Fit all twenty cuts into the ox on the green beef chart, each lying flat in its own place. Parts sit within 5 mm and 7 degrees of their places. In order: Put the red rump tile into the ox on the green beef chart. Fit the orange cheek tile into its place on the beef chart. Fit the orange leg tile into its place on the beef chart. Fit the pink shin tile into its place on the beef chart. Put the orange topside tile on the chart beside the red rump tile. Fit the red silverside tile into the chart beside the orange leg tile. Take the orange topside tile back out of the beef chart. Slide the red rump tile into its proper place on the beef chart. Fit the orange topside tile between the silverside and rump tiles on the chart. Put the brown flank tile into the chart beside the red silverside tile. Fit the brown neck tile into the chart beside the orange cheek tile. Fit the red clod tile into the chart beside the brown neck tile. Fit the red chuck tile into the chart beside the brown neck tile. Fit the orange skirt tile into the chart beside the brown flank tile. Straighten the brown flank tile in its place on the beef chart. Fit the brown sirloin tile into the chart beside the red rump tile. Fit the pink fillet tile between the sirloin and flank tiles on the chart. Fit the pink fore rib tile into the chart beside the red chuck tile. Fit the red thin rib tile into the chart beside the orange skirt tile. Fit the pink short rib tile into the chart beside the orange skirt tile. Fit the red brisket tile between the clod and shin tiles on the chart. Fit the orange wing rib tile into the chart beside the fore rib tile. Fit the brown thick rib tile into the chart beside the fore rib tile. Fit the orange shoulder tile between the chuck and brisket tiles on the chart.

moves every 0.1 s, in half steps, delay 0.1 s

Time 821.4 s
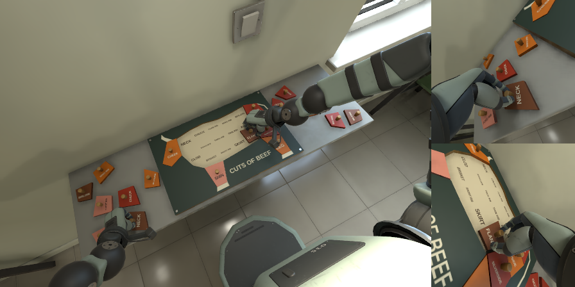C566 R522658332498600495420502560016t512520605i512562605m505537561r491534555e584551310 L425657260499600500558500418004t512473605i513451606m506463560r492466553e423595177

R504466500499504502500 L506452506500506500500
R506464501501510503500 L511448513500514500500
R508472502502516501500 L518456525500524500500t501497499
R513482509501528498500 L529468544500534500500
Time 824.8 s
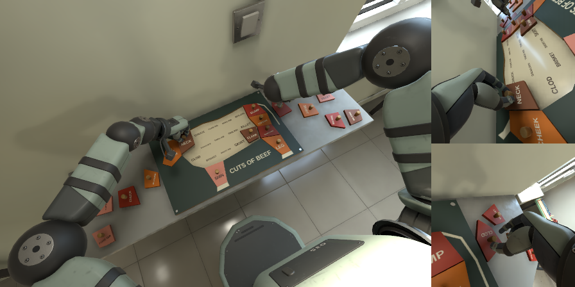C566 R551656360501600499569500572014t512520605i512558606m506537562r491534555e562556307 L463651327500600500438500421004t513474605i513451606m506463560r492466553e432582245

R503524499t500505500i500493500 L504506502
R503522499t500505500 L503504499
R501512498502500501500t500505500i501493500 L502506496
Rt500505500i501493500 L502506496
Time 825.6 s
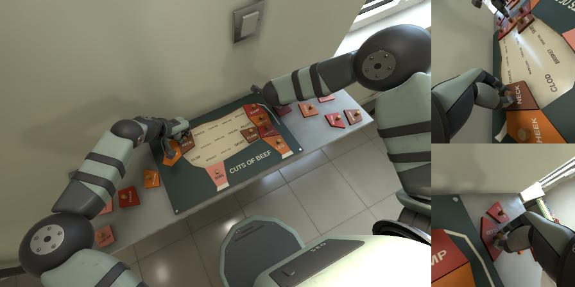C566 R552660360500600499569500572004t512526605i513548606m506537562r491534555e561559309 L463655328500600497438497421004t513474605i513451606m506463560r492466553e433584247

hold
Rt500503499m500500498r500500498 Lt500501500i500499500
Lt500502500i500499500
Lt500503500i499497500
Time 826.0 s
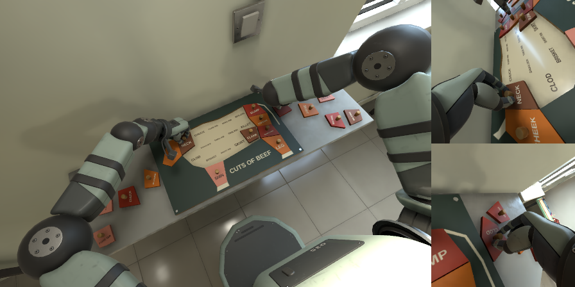C566 R552660360500600499569500572004t513526605i514549606m506537560r491534553e561559309 L462655328499600498440498420006t512475605i513450606m506463560r492466553e433584246

L501500498t500506500i499492500m500500501r500500501
Lt500504500
Lt500502500r500500502
Lm500500501
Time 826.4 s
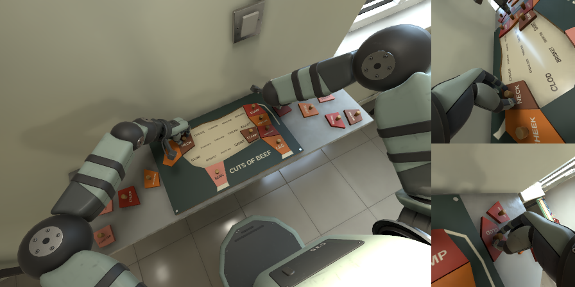C566 R552660360500600499569500572004t513526604i514549606m506537560r491534553e561559309 L462655328499600498440498420015t512480605i512442606m506463561r492466554e433584246

Lt500499500
R504482497500498500500 L501486498
R504460497500494500500 L501470498
R508448502500484500500 L500462496500496500500
R512452507499474502500 L500466491500492500500
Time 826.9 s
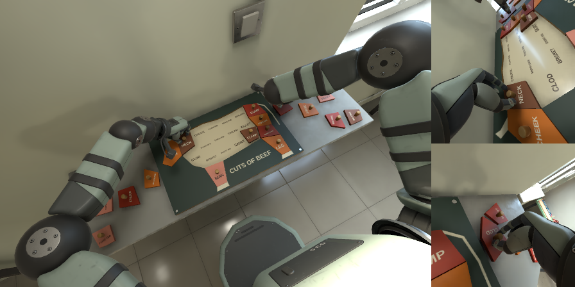C566 R552655360500600499567500574004t513526604i514549606m506537560r491534553e564554307 L462652328499600498440498420014t512479605i512442606m506463562r492466555e433581245

R523464517499460502500 L491474484500484500500m500500501
R532476526500448500500 L478484473500474500500
R542486536500442500500 L463492458500464500500
R547494540500440500500e593494513 L452496445500458500500
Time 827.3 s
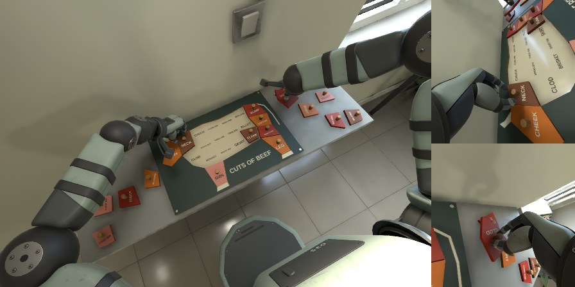C566 R557648365500600499541501591004t513526604i514549606m506537560r491534553e577547306 L459647324500600498452498412014t512479605i512442606m506463562r492466555e428580238

R550498542500440500500 L442498433500456500500
R551500540500440500500 L436498428500456500500e466516419
R550498542499440502500 L434500424502456501500e471518417
R550498542499440502500 L432500423500456500500
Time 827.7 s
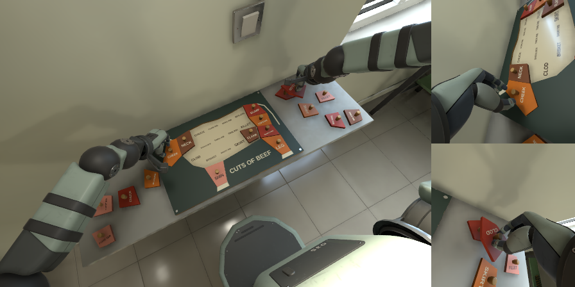C566 R567648374500600499499501600004t513526604i514549606m506537560r491534553e596549308 L446647311501600498483498402014t512479605i512442606m506463563r492466555e421582221

R550498542502438501500 L432498423500456500500
R548500541502438501500 L434498424500456500500
R545502539500440500500 L434498424501456503500
R540508535500440500500 L433498426501454503500
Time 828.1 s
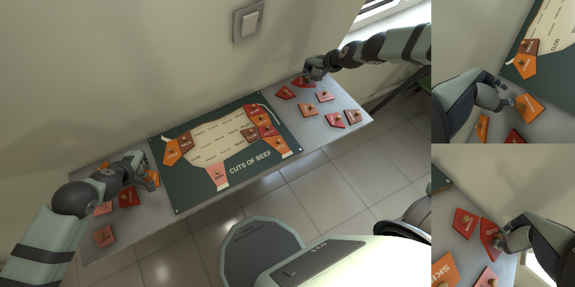C566 R577648383499600498457501590004t513526604i514549606m506537560r491534553e609556310 L431647295501600499515499401014t512479605i512442606m506463563r492466555e419584203

R529520527500446500500 L437500431500454500500
R520534517500456500500 L446504440500456500500
R511540510502472501500 L457508453500462500500
R505542503502484501500t501503499 L470514466499468502500
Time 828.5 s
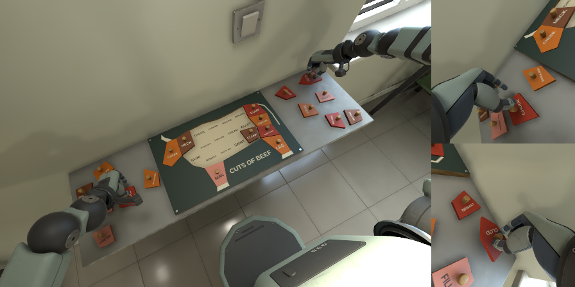C566 R582653389500600498428501569004t513526604i514549606m506537560r491534553e611567315 L419647281500600500546500411014t512479605i512442606m506463563r492466555e419587193

R501534498t500501500i500499500 L483518480499478502500
R501522498500498500500t500499500i500501500 L494518490500488500500
R499510497 L500512496
R499502497t500499500i500501500
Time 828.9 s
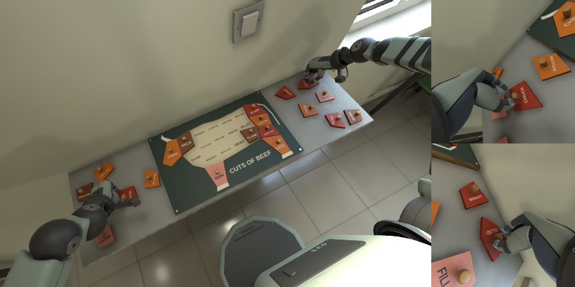C566 R583660389499600498425501566005t513525605i514549606m506537560r491534553e611572317 L415651278500600500558500418014t512479605i512442606m506463563r492466555e419588192

Rt500499500 L501500498
R501500498t500498500i500503500
Rt500495500i499508500
Ri499511499m500500501r500500501
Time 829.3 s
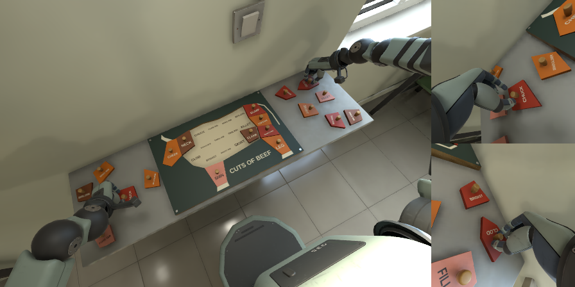C566 R583660389499600498425501566007t513524605i514550605m506537560r491534553e611572317 L415651278500600500558500418014t512479605i512442606m506463563r492466555e419588192

Rt500497500i499511499r500500502
Rt500500499i499509499m500500502
R501490498t500501500i499502500
R501476498500502500500i500498501
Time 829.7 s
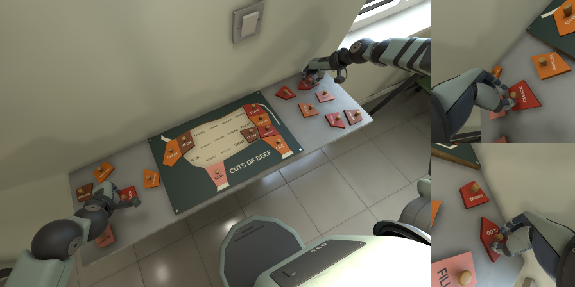C566 R583660389499600498425501566016t513520604i513562604m506537561r491534555e611572316 L415651278500600500558500418014t512479605i512442606m506463563r492466555e419588192

R501468498500506500500i500496501
R500472496500510500500
R502480496500522500500
R501486498500534500500
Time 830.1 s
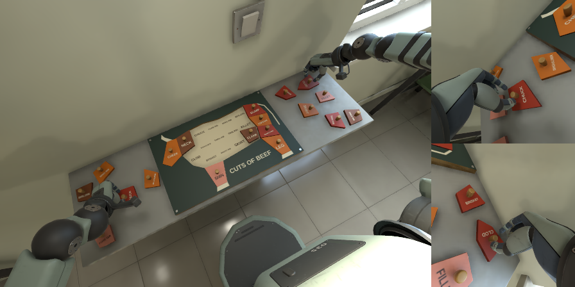C566 R583655389499600498429501570014t513521605i512558605m506537562r491534555e611566314 L415651278500600500558500418014t512479605i512442606m506463563r492466555e419588192

R501492498501544498500
R502496496501552498500
R502498496503556499500
R501498498503558499500
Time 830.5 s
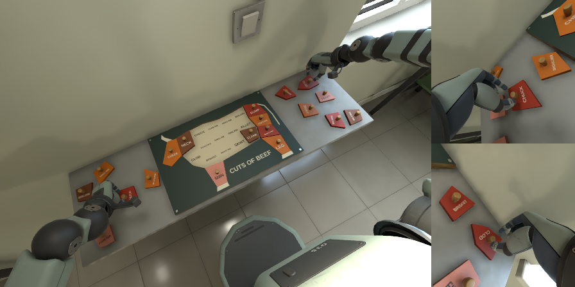C566 R583654389499600499456501590014t513521605i512558605m506537562r491534555e609561313 L415651278500600500558500418014t512479605i512442606m506463563r492466555e419588192

R501502498501558498500
R501502498500556500500
R501504498500546500500
R501504498500534500500
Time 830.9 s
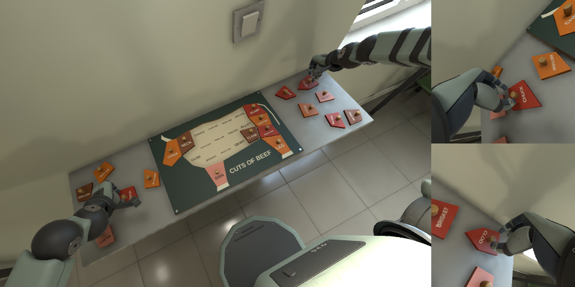C566 R583654389500600499495501600014t513521605i512558605m506537562r491534555e602559313 L415651278500600500558500418014t512479605i512442606m506463563r492466555e419588192

R504502497500520500500
hold
hold
R501510498
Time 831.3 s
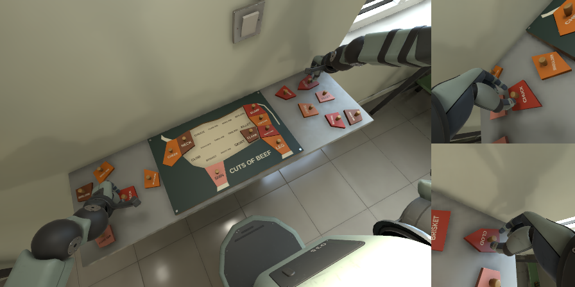C566 R583655389500600499507501600014t513521605i512558605m506537562r491534555e600559314 L415651278500600500558500418014t512479605i512442606m506463563r492466555e419588192

R503522499t500502500i500498500
R503526499t500505500i500495500
R503522499i500495500
R501512498t500505500i501494500
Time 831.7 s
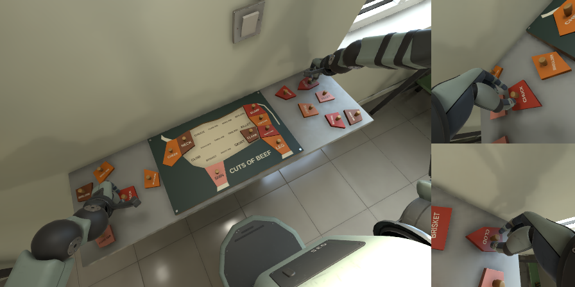C566 R583659389500600499507501600010t513524605i513556605m506537562r491534555e599562315 L415651278500600500558500418014t512479605i512442606m506463563r492466555e419588192

Rt500505500i501494500
Rt500503500i501494500
Rt500499500i500494500
Rt500502499i500497499
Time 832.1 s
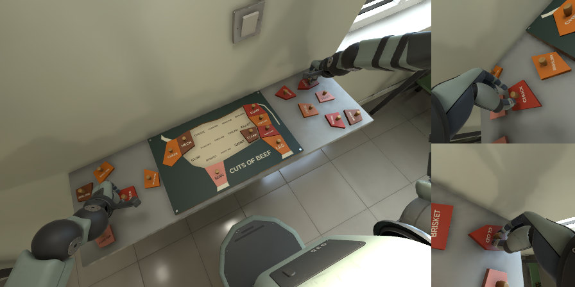C566 R583660389500600499507501600004t513527605i513550606m506537562r491534555e599562315 L415651278500600500558500418014t512479605i512442606m506463563r492466555e419588192

R501496498t500503499m500500499r500500499
R500476496500498500500
R498454495500496500500i500499499m500500498
R489448487500488500500r500500499
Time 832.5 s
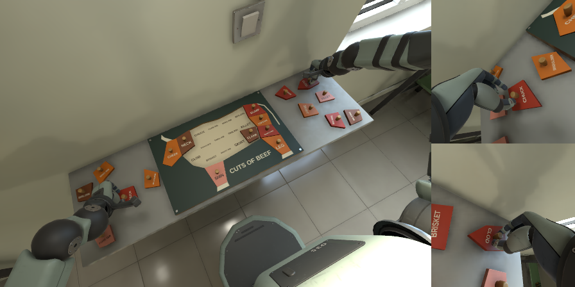C566 R583657389500600499506501600004t513527605i513550606m506537561r491534554e600559314 L415651278500600500558500418014t512479605i512442606m506463563r492466555e419588192

R477454479500480500500e512474481
R457468466500470500500
R437480456500464500500
R421490445500462500500
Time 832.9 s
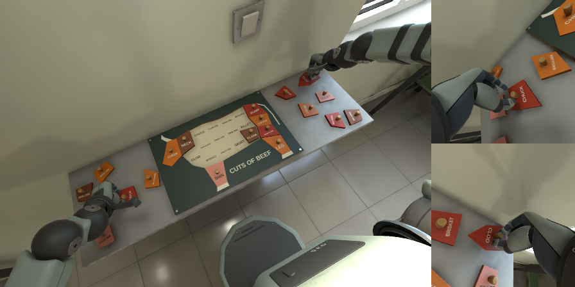C566 R576649384500600499489501599004t513527604i513550605m506537560r491534553e602553309 L415651278500600500558500418014t512479605i512442606m506463563r492466555e419588192

R409496436500462500500
R404498433500462500500
R405498432500460500500
R404498433500460500500
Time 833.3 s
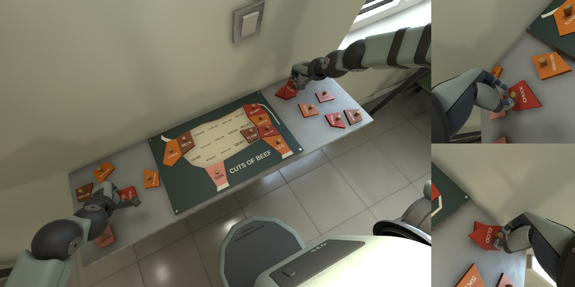C566 R557648371500600499462501593004t513527604i513550605m506537560r491534553e597549307 L415651278500600500558500418014t512479605i512442606m506463563r492466555e419588192

R407498433499460502500
R407500433499462502500
R407498433499462502500e463500501
R406498434500460500500e458502503
